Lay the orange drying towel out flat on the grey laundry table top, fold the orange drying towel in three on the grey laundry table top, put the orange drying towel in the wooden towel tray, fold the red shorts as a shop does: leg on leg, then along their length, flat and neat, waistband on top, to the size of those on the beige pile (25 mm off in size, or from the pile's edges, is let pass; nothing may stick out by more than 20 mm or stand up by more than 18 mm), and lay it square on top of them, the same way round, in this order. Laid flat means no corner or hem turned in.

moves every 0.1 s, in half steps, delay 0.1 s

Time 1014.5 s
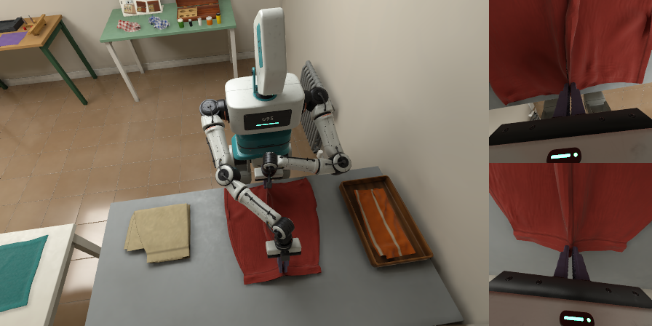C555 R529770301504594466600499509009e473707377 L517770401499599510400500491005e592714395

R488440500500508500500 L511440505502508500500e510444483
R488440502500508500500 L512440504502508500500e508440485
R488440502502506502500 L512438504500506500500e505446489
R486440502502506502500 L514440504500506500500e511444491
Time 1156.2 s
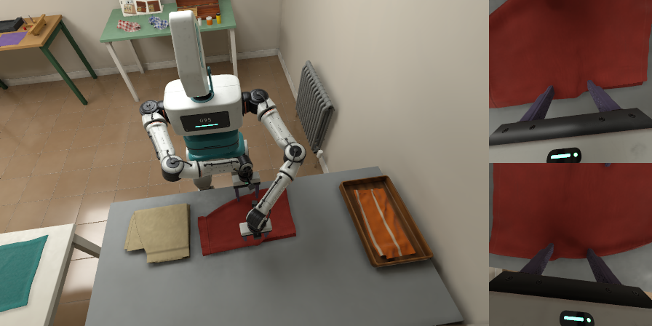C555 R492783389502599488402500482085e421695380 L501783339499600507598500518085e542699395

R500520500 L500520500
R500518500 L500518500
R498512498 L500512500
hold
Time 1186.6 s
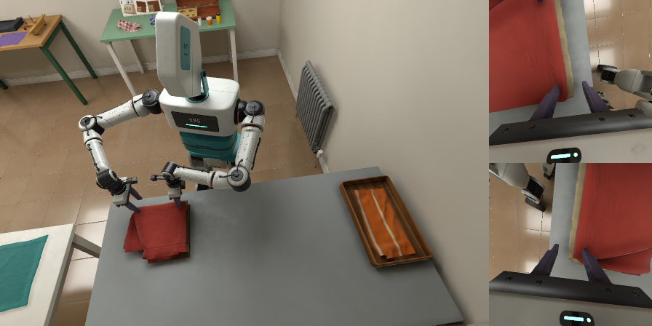C555 R354775379510599501513500401060e312697443 L405775385488599499487500599060e486701370

hold
hold
R500486498500500500495 L498486498500500500495
R499472496500500500490 L495472495500500500490
R501464494e498482498 L494464493
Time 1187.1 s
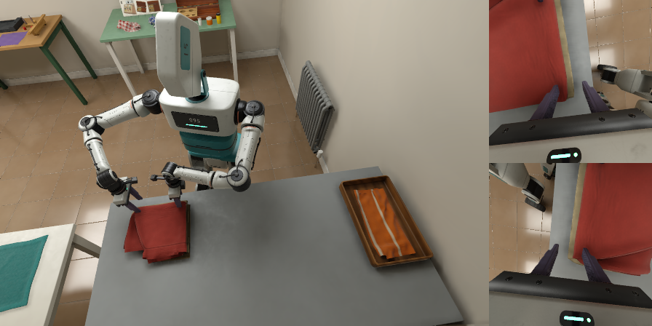C555 R354774379510599501513500401060e312697443 L404774385488599498487500599060e486701370

R500468492500500498476 L493466493500500500483
R500482488502500491500 L473480489500500508500
R499496484503500483486 L452494485497500515493
R498504480502500479500 L443500483498500519500
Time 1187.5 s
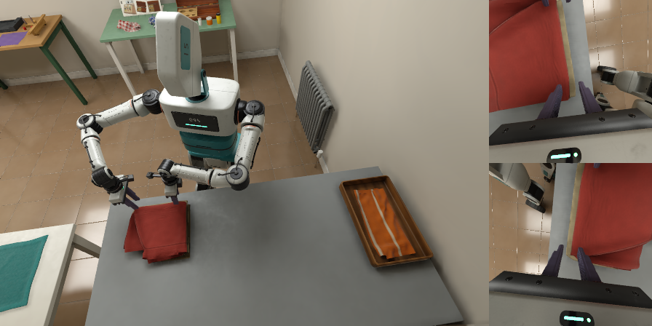C555 R354768377513599502513500401036e312694443 L401768383485599498487500599043e485698370

R498504480502500479487 L442500485498500519493
R500504480502500479500 L443498483498498519500
R500504482502498479500 L442498485496500521493
R498512490502500487500 L442500485496500521500
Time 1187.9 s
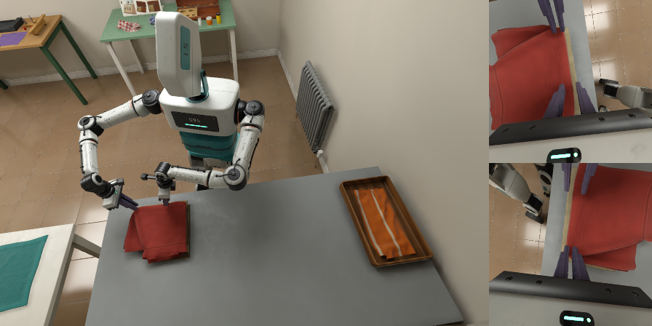C555 R354769372530595504513500401009e313697441 L387768379470595496487500599022e482702371

R500520498 L443500483498500519493
R500522500500500500500 L443498483498500519500e487510507
R500522500 L444498485496500521494e489512506
R500524500 L444500485496500521500e487512507
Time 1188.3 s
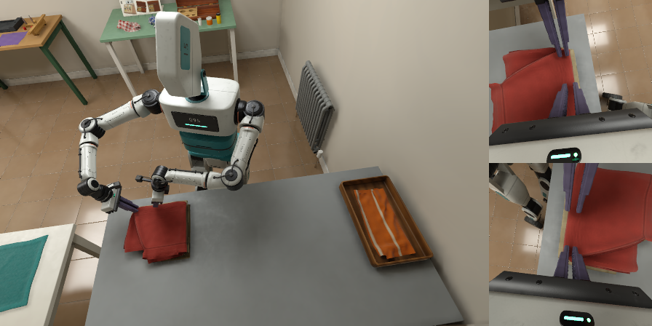C555 R353772371534594505513500401009e313698440 L376767376458591495487500599015e479704373

R500522500500500500497 L446502485498500519500e484516510
R498514500 L462514492
L481526496
R500502502500500500507 L489532498
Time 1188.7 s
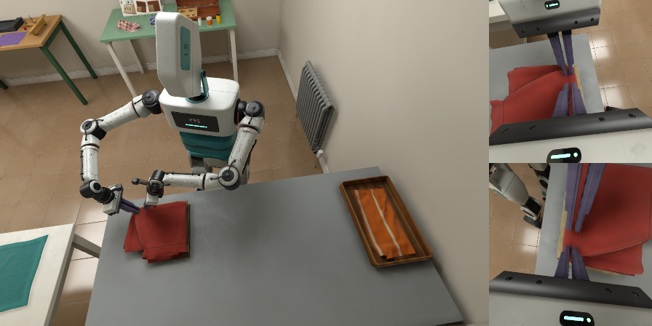C555 R353776371534594504513500401002e314700440 L365770373448585494487500599007e475708375

L494532499
L515520503
L538506505
L550502506
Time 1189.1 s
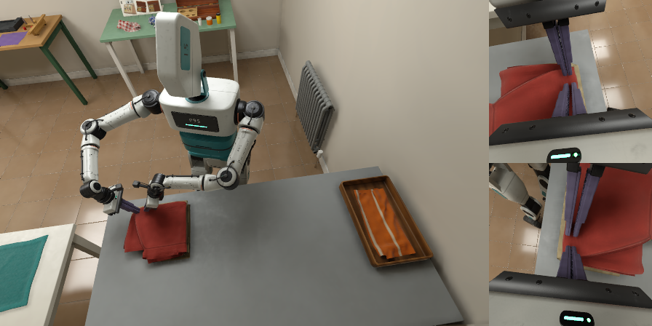C555 R353776371534594504513500401007e314700440 L366775373448585493487500599007e478710375

L550502506
L549502508500500500500
L549502508
L548500506e545496491
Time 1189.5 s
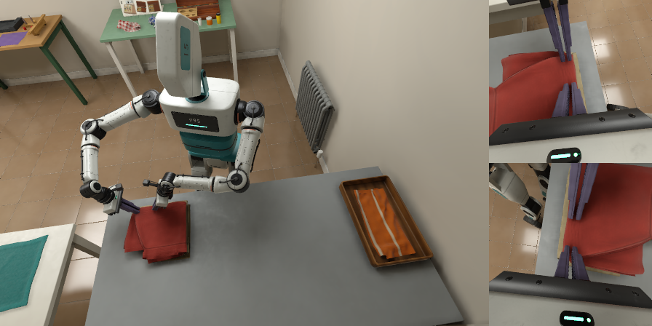C555 R353776371534594504513500401007e314700440 L376775375447585493487500599007e486711373

L546500505e543494491
L544500505e542496493
L544502505e542498495
L544502505
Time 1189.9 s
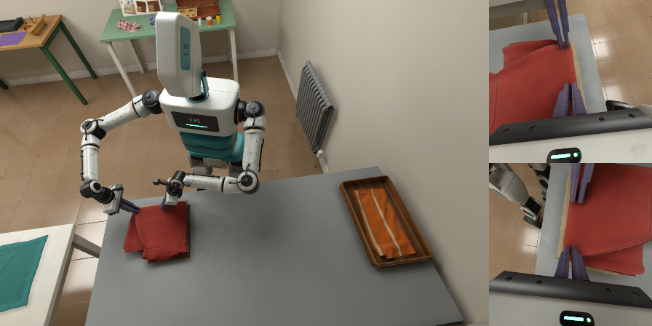C555 R353776371534594504513500401007e314700440 L387775376447585493487500599007e498711371

L544502507
L542500506
L538500505
L536502505
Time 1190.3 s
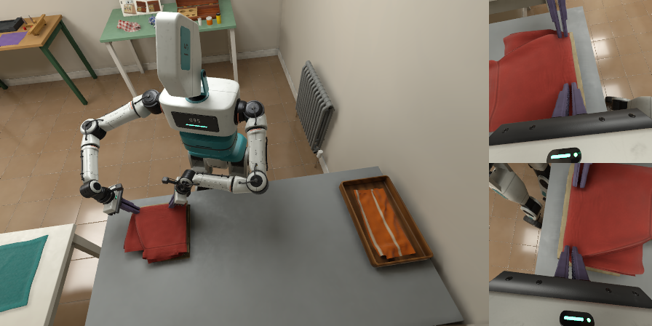C555 R353776371534594504513500401007e314700440 L396775377447585493487500599007e505711371

L538502505
L540500504
L535502503
L521504502
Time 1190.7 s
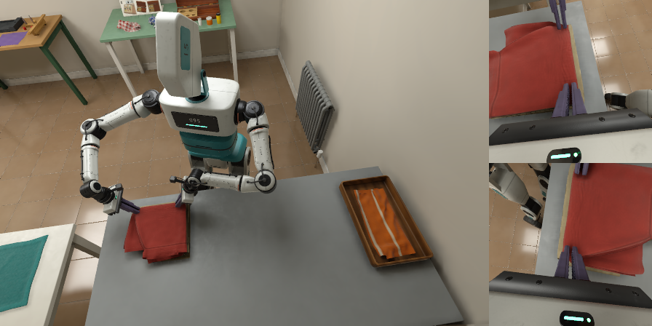C555 R353776371534594504513500401007e314700440 L404775378447585493487500599007e514711372

L506506501
L502506500
hold
hold
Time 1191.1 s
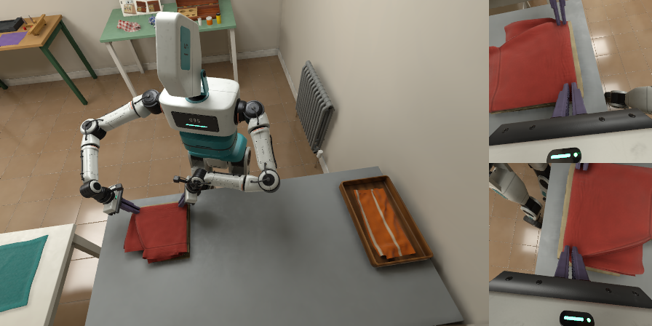C555 R353776371534594504513500401007e314700440 L407775379447584493487500599007e516711372

hold
R498482498500500502507 L502484500500498500507
R494462499500500502513 L506464501500498500513
R494454499500500500500 L506454501
R493456497500502498531 L506458499500500500528e507470493
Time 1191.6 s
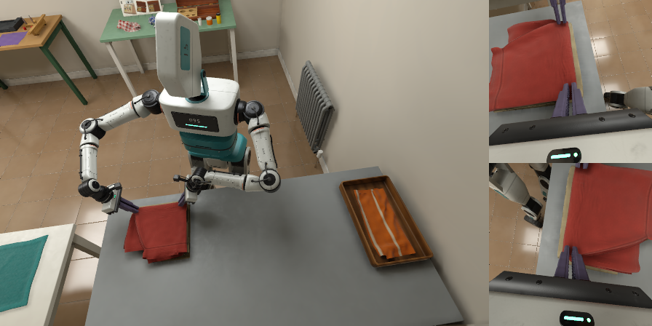C555 R353772371533594505513500401008e313698441 L407772379447584492486500599010e517709372

R487470486500506488500 L518474478500500508500
R479486478500510480518 L533492463498502519518
R476496474501512475500 L539500453497502523500
R478496474501514473518 L539500453497500523518
